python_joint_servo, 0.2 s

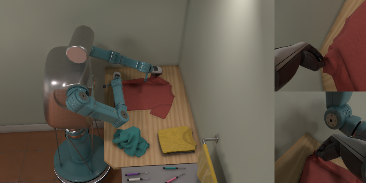R joints 56 -1 -86 95 32 -37 19, 318 248 815, 2 41 -91, 17 90 41, 0, tips 13 47 121, 21 46 123, 4 56 126. L joints 58 24 -53 93 0 -96 38, 612 237 856, 6 49 -87, -99 -10 -12, 3, tips 16 -41 123, 21 -59 125, 4 -58 124. Torso joints 248. Base. Camera 239 -1271 2220, 11 70 -71, 99 -14 2
right.servo_j([0.973, -0.014, -1.508, 1.662, 0.552, -0.639, 0.336])
right.gripper.move(0.000)
right.move_thumb(0.013, 0.047, 0.121)
right.move_index(0.021, 0.046, 0.123)
right.move_middle(0.004, 0.056, 0.126)
left.servo_j([1.010, 0.420, -0.928, 1.623, -0.007, -1.681, 0.667])
left.gripper.move(0.003)
left.move_thumb(0.016, -0.041, 0.123)
left.move_index(0.021, -0.059, 0.125)
left.move_middle(0.004, -0.058, 0.124)
torso.move(0.248)
base.move(0.000, 0.000, 0.000)

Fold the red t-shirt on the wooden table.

right.servo_j([0.962, 0.006, -1.507, 1.674, 0.545, -0.614, 0.332])
right.move_thumb(0.019, 0.073, 0.107)
right.move_index(0.019, 0.030, 0.113)
right.move_middle(0.004, 0.042, 0.119)
left.servo_j([1.016, 0.387, -0.963, 1.596, -0.048, -1.697, 0.672])
left.gripper.move(0.000)
left.move_thumb(0.017, -0.053, 0.118)
left.move_index(0.020, -0.050, 0.121)
left.move_middle(0.004, -0.055, 0.123)
